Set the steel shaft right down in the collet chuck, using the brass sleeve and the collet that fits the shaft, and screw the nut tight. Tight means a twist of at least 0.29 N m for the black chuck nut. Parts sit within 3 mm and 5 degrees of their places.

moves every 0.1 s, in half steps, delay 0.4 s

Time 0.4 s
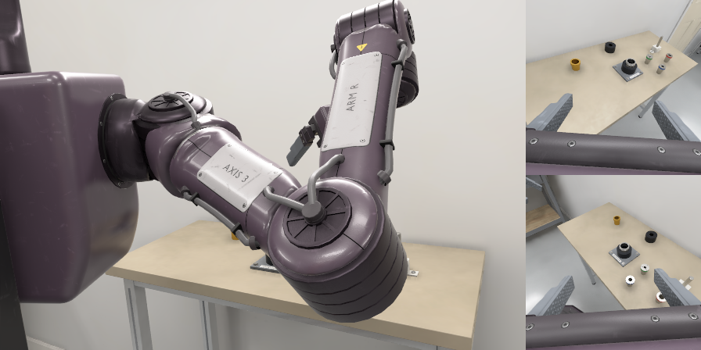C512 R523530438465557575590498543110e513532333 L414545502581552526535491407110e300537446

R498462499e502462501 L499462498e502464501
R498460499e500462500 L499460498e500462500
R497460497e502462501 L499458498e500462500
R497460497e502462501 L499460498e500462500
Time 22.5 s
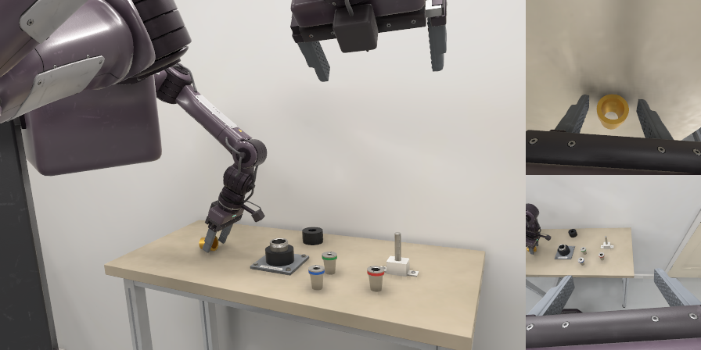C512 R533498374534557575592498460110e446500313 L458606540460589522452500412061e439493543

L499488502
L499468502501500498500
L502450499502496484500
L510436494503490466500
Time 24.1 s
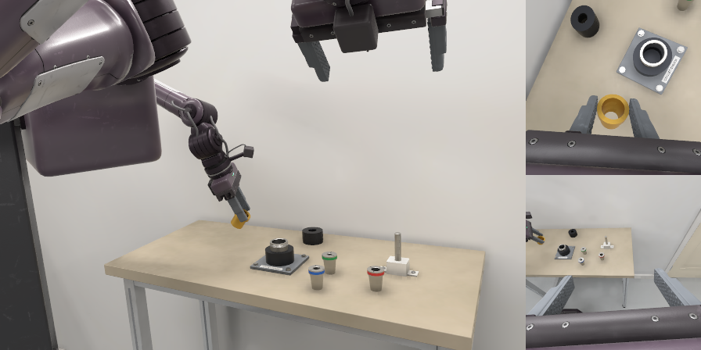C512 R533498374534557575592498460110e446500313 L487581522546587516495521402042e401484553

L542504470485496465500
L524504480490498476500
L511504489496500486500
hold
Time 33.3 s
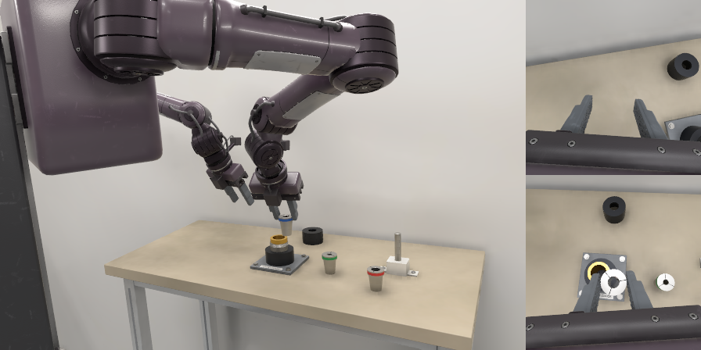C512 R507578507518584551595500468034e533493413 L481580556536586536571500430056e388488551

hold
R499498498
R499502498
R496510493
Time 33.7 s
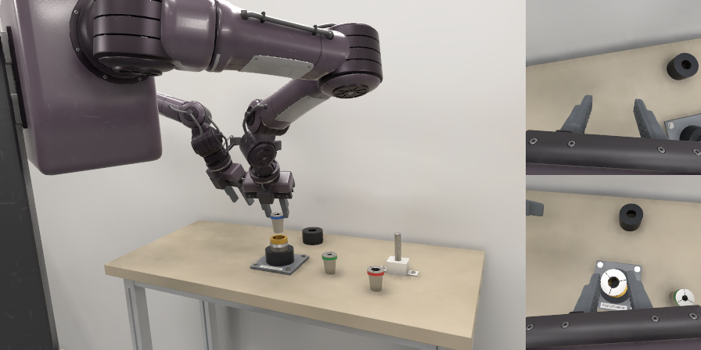C512 R504578512516584552595500470034e532493415 L481580556536586536571500430056e389488551

R496518491
R498522493
R499526496
R499528498
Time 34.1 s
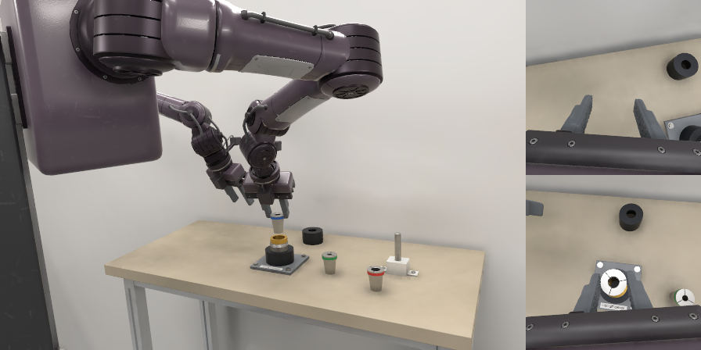C512 R504580511516584552595500470034e532494415 L481580556536586536571500430056e388488551

R499526498
R499522496
R499518496
R499516496
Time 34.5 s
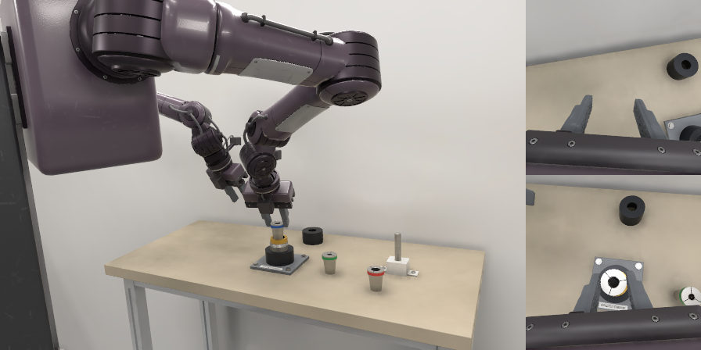C512 R504586511516584552595500470034e531497415 L481580556536586536571500430056e388488551

R499510498
hold
hold
hold
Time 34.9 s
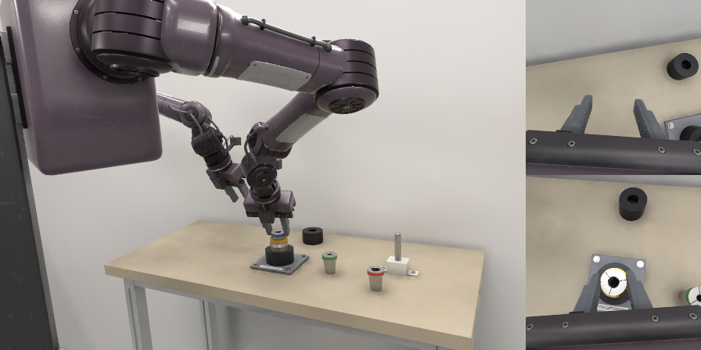C512 R504591511516584552595500470034e530499416 L481580556536586536571500430056e388488551

R499502498500500500514 L501498498
hold
hold
hold
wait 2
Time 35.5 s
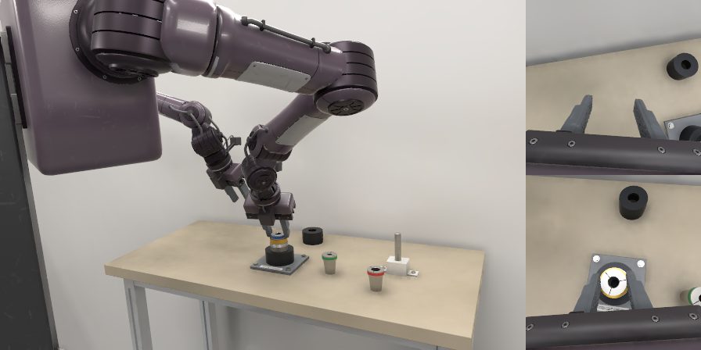C512 R504591511516584552595500470036e530500416 L481580556536586536571500430056e389488551

R501486496
R504464495500502500500
R522448489500508500485
R553444480500514500500
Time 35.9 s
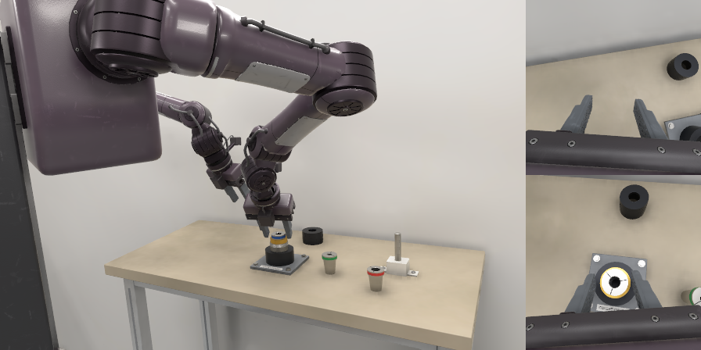C512 R504592511516584552595500470048e530500416 L481580556536586536571500430056e389488551

R583452471502518499500e523466461
R597468465502520499500
R602482462502522499500
R604490463502522499500
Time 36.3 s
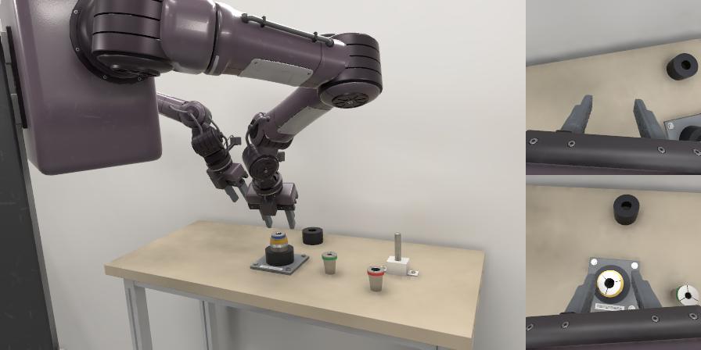C512 R510582509519584551594500465048e533495412 L481580556536586536571500430056e389488551

R604494463502522499500
R604496463502520499500
R604500463502520499500
R604504461501522498500
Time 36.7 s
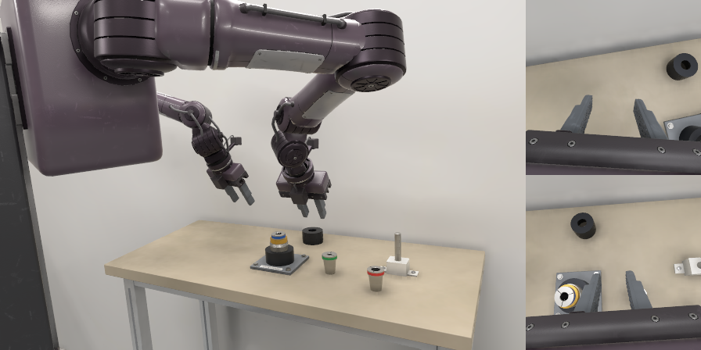C512 R532577501528583549587500450033e537491401 L481580556536586536571500430056e389489551

R598506463501520498500
R588506467502518499500
R570506472502514499500e500502494
R547504480501510498500e500500500
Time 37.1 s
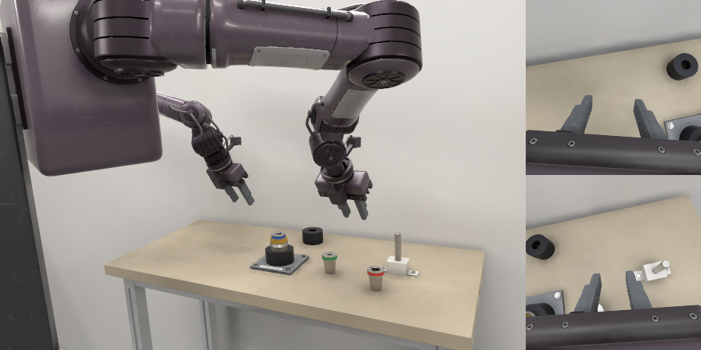C512 R556578494536582544577500437033e539490393 L481580556536586536571500430056e388489551

R527500487501506498500e498502506
Re500498508
hold
hold
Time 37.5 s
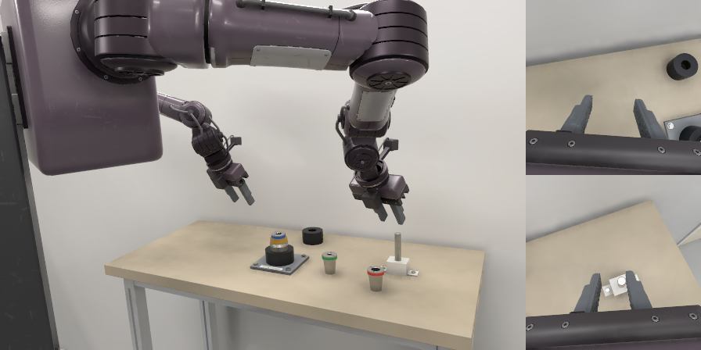C512 R571579488542581541570500429033e539490390 L481580556536586536571500430056e388488551

hold
hold
R497518497
R497538497
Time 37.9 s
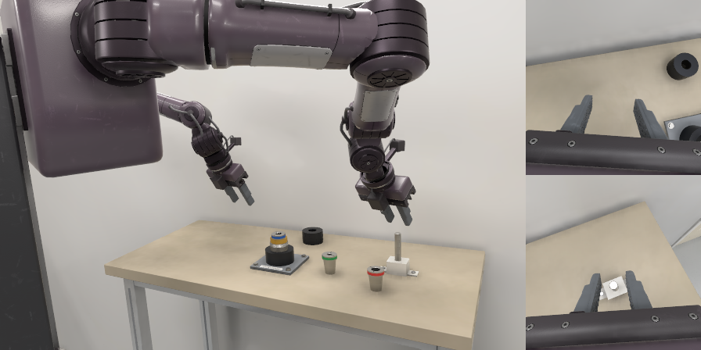C512 R573579488542581541569500428033e539490390 L481580556536586536571500430056e388489551

R497548497
R497544497
R499534498
R499522498
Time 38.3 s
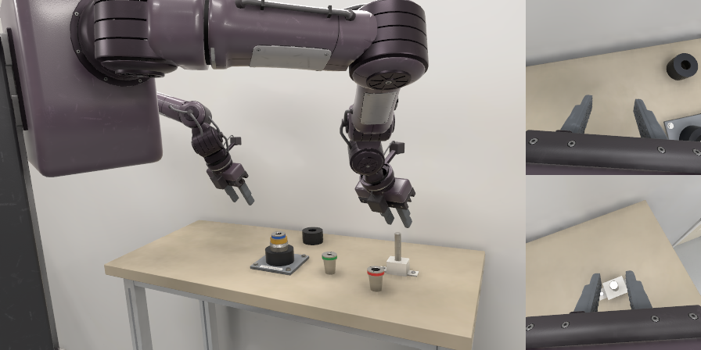C512 R572583488542581541569500428033e539492391 L481580556536586536571500430056e388489551

hold
R497502497
hold
R499498496500500500467
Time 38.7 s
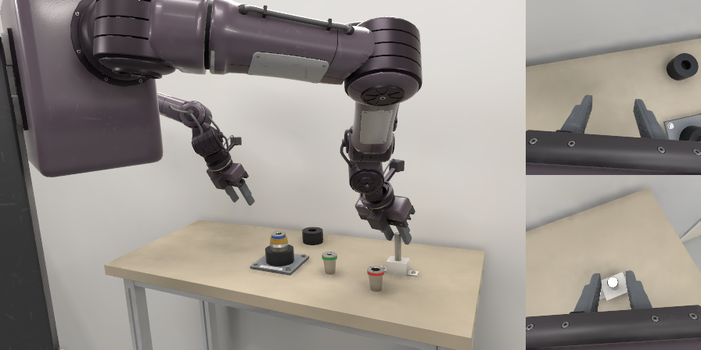C512 R572591488542581541569500428033e538496393 L481580556536586536571500430056e388489551

hold
hold
hold
hold
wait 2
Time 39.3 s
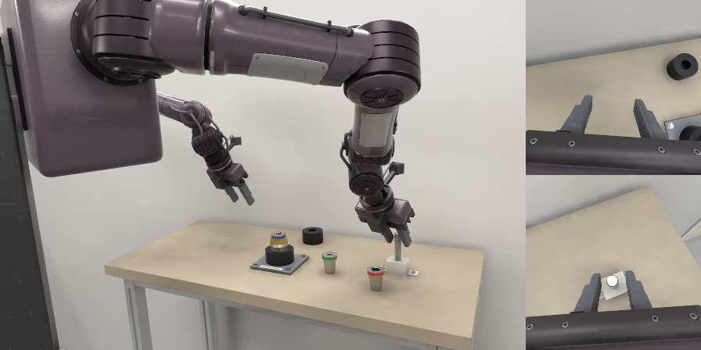C512 R572592488542581541569500428028e538496393 L481580556536586536571500430056e388489551

hold
R499488498
R499468498
R498444499500498500500
R494424500500496500500
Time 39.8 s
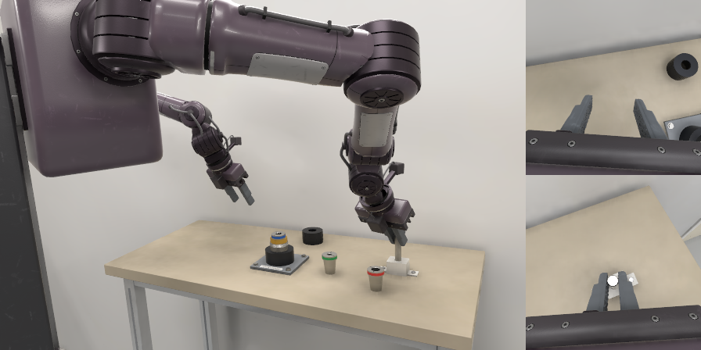C512 R572592488542581541569500428013e538496393 L481580556536586536571500430056e388489551

R472418505500490500500
R440426512500484500500
R416442518500480500500
R402460522500480500500
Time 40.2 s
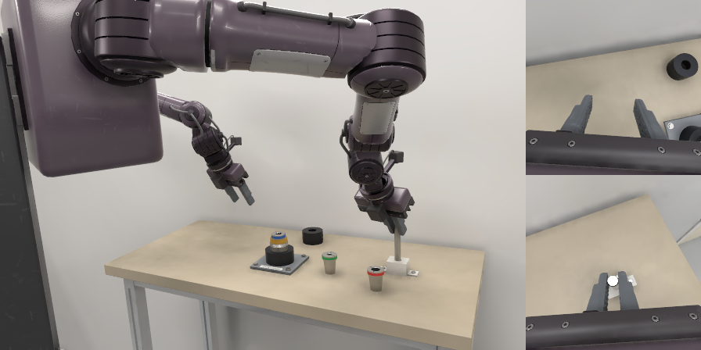C512 R572581488542581541571500429013e539491390 L481580556536586536571500430056e388489551

R396476523500480500500
R394484524500480500500e501490527
R394490524502480501500
R392496524500478500500
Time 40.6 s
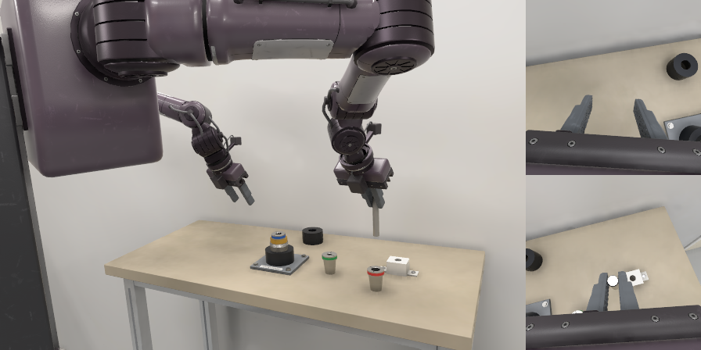C512 R555568492536581546580500440013e540485389 L481580556536586536571500430056e388489551

R390500521499478502500
R392500522499480502500
R398504521502482501500
R407506520502482501500
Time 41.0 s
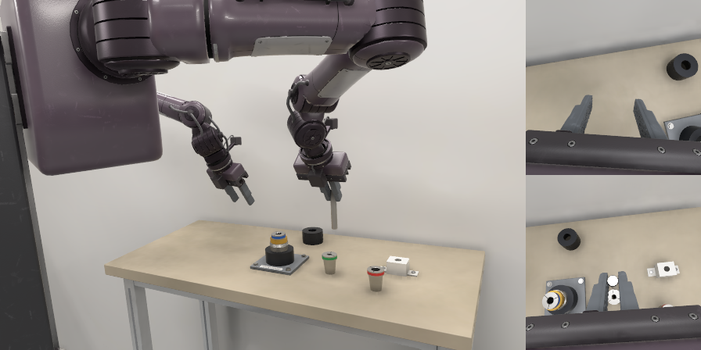C512 R531566498528581552588499453013e539485395 L481580556536586536571500430056e388488551

R426506512500486500500
R450502507500490500500
R472500503
hold
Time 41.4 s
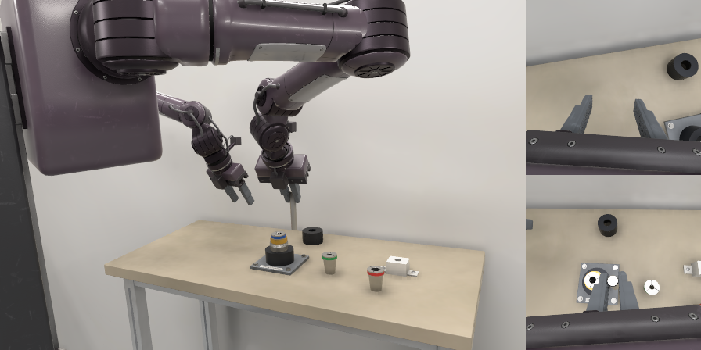C512 R509568503520581555594500466013e537487405 L481580556536586536571500430056e388488551

hold
hold
hold
R504500509
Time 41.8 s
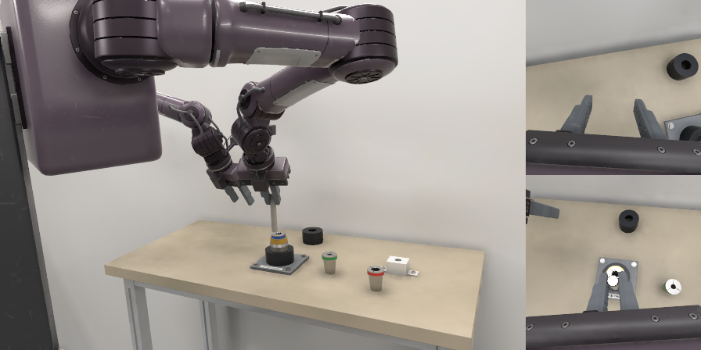C512 R502568505517581556596500471013e535488409 L481580556536586536571500430056e389488551

R508502523
R509504526
R507506519
R504506509
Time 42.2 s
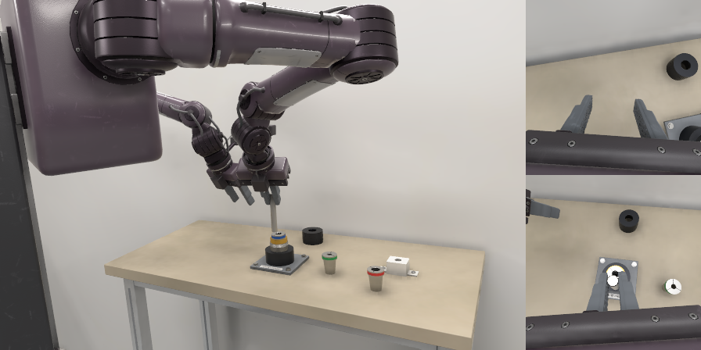C512 R502568506517581556596500471013e535488409 L481580556536586536571500430056e389488551

R501506504
R500506500
R499506498
R499506496
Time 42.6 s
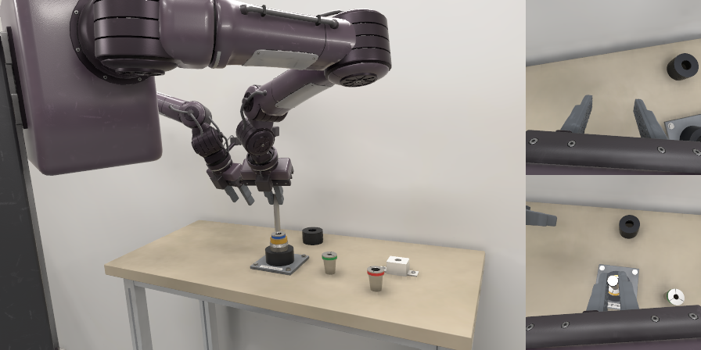C512 R504570511517581556596500471013e534489412 L481580556536586536571500430056e389488551

R501508498
R501512498
R499518496
R499522496
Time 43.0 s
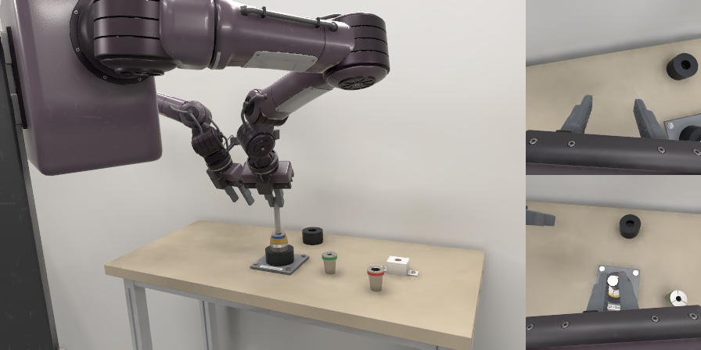C512 R504572511517581556596500471013e533490412 L481580556536586536571500430056e389488551

R499524498
R499528498
R499530496e496508507
R499526496
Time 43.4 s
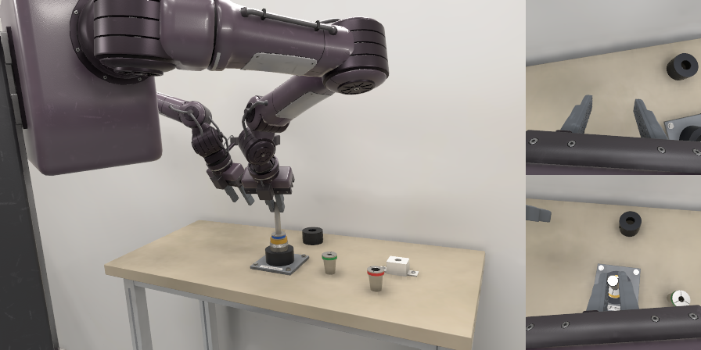C512 R504576511517581556596500470013e533493413 L481580556536586536571500430056e389488551

R499520498
R499516498
R499510496
R499504496
